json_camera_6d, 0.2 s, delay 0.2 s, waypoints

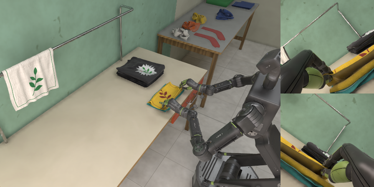R 321 -49 1843, -72 25 65, -54 -79 -29, 0, tips 17 41 125, 22 51 126, 8 50 126, -13 47 122, -28 49 110. L 180 81 1676, -63 15 76, 46 86 21, 0, tips 14 -43 124, 21 -51 126, 5 -49 126, -12 -47 121, -28 -88 110. Base. Camera 1968, 3 -77 -63
{"right": {"position": [0.321, -0.049, 1.843], "rotation": [-0.448, 0.554, -0.701, -0.536, -0.794, -0.285], "gripper": 0.000, "thumb": [0.017, 0.041, 0.125], "index": [0.022, 0.051, 0.126], "middle": [0.008, 0.050, 0.126], "ring": [-0.013, 0.047, 0.122], "little": [-0.028, 0.049, 0.110]}, "left": {"position": [0.180, 0.081, 1.676], "rotation": [0.627, -0.479, 0.614, 0.458, 0.864, 0.207], "gripper": 0.000, "thumb": [0.014, -0.043, 0.124], "index": [0.021, -0.051, 0.126], "middle": [0.005, -0.049, 0.126], "ring": [-0.012, -0.047, 0.121], "little": [-0.028, -0.088, 0.110]}, "base": [0.000, 0.000, 0.000]}

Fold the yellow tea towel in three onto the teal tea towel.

{"right": {"position": [0.322, -0.047, 1.844], "rotation": [-0.448, 0.556, -0.700, -0.533, -0.795, -0.290], "gripper": 0.000, "thumb": [0.021, 0.079, 0.103], "index": [0.019, 0.027, 0.114], "middle": [0.005, 0.038, 0.119], "ring": [-0.013, 0.047, 0.122], "little": [-0.028, 0.050, 0.110]}, "left": {"position": [0.181, 0.082, 1.677], "rotation": [0.627, -0.478, 0.615, 0.454, 0.866, 0.211], "gripper": 0.000, "thumb": [0.021, -0.079, 0.103], "index": [0.019, -0.028, 0.115], "middle": [0.005, -0.037, 0.119], "ring": [-0.012, -0.048, 0.121], "little": [-0.028, -0.089, 0.110]}, "base": [0.000, 0.000, 0.000]}
